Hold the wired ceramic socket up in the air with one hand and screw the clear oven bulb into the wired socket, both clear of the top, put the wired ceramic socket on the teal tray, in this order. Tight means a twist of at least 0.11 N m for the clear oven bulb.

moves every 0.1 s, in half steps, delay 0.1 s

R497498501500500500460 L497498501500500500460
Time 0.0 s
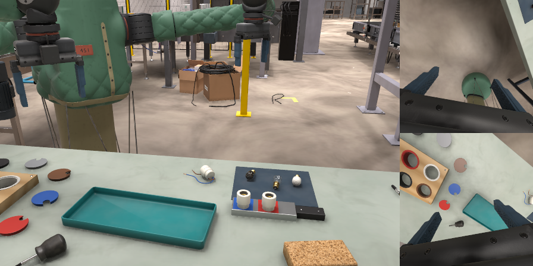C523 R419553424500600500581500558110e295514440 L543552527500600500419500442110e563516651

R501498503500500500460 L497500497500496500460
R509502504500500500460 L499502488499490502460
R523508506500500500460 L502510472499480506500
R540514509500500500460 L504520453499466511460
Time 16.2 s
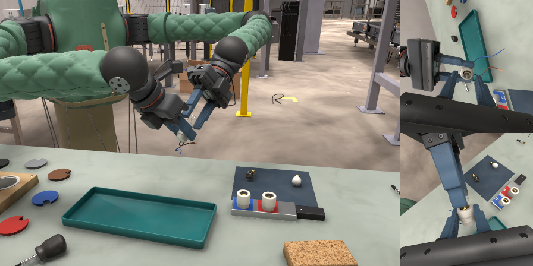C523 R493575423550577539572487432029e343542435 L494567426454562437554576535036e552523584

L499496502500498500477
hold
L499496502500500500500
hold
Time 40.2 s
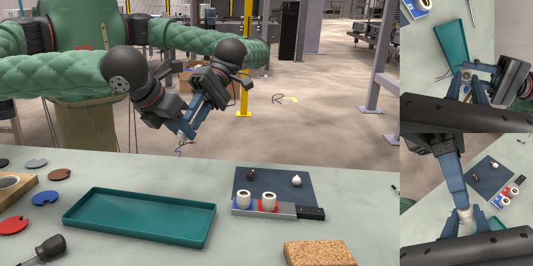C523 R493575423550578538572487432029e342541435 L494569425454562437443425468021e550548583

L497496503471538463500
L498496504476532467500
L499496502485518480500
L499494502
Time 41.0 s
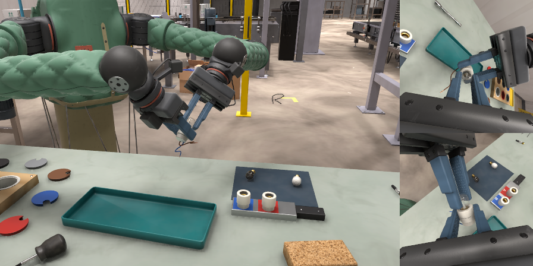C523 R493574423551577538572487431029e342542435 L493569425454562437418443503020e550551582

L499496502497500501519
hold
hold
hold
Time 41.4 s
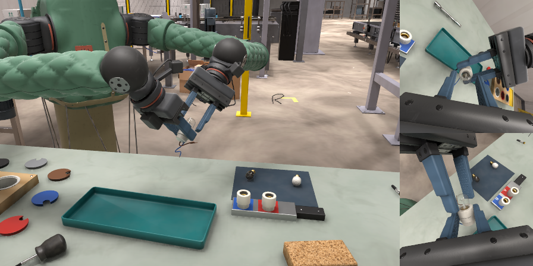C523 R493575423550577539572487432029e343542435 L493569425454562436418442504039e550551582

L500494504
L502490510
L508482517
L517474525
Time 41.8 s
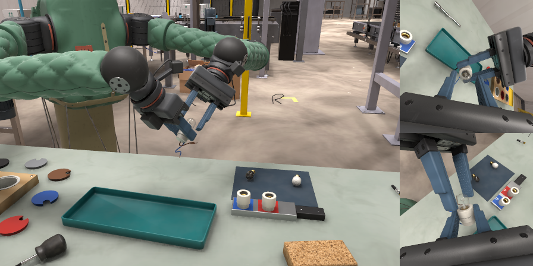C523 R493575423550577539572487432029e343542435 L494568426454562436418442504039e550551583

R498498499497500501500 L523466532
R495500491493498506500 L525466538e511488520
R490506478488494512500 L522468534
R484516458480488519500 L517474525
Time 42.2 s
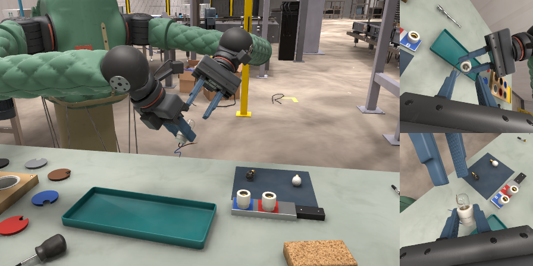C523 R492575422548580537573487433029e343541435 L498562433454562436418442504039e553548589

R477526439472484527500 L509484515
R473530424466482535500
R471530419463480538500
R468530415460480539500
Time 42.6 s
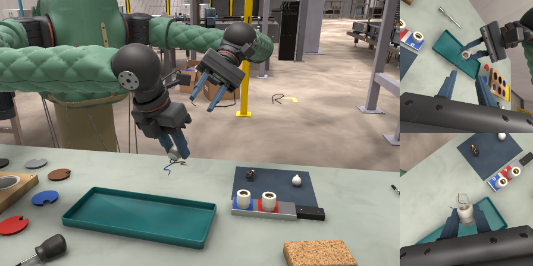C523 R488581408527593524583491444029e351534436 L500559435454562436418442504039e555546592

R470532420464482536500
R474538436469484530500
R481546454477488520500
R488558473486494511500
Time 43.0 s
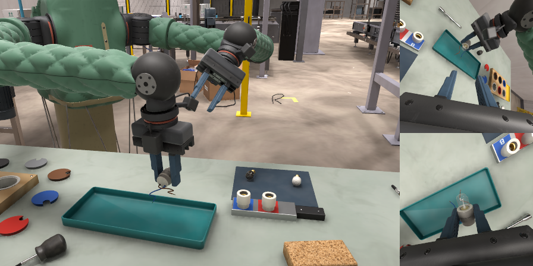C523 R483589393503600504590499456029e362528438 L500559435453561436418442504039e555546592

R492564488493498506500
R496560498
R497550501
R498536504
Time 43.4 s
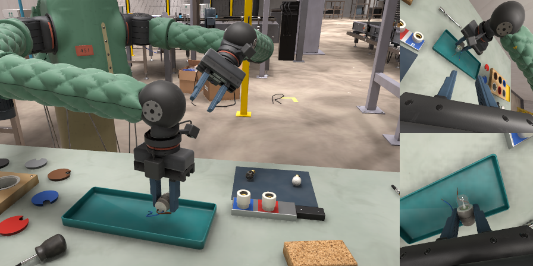C523 R482602390499600499591501458029e365532439 L500559435453562436418442504039e555546592

R497516501
R497504501
hold
hold
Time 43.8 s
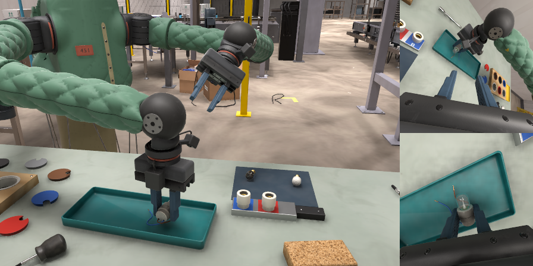C523 R482606391499600499591501458029e365535439 L500559435453561436418442504039e555546592

hold
hold
hold
R496496500
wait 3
